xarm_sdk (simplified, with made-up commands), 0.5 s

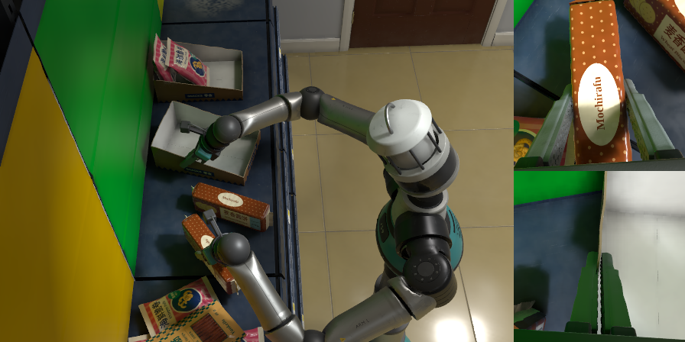R 582 -274 1256, 57 -17 -81, -30 -96 -1, 3. L 504 13 1283, 32 -47 -83, -82 -57 0, 49. Camera 358 757 2643, 2 -58 -81, -100 2 -3
right.set_servo_cartesian([581.9, -273.5, 1256.0, -179.6, -36.3, -17.4])
right.set_gripper_position(28)
left.set_servo_cartesian([504.4, 13.0, 1283.0, 179.7, -34.4, -55.4])
left.set_gripper_position(520)

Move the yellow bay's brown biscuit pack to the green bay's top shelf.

right.set_servo_cartesian([578.4, -273.4, 1255.0, -179.8, -35.9, -19.9])
right.set_gripper_position(39)
left.set_servo_cartesian([558.2, -50.5, 1266.3, 179.9, -34.6, -37.7])
left.set_gripper_position(472)
